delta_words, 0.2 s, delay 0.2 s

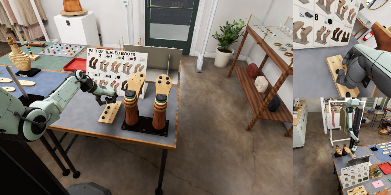R -229 663 717, 0 100 0, 90 0 44, 9, tips 22 36 129, 24 77 131, 8 52 89, -13 48 80. Base. Camera 714, 0 65 76, 100 -1 0

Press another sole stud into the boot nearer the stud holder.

R down 24 near 1 open 1t500500500m500500500r500500499 B500500500
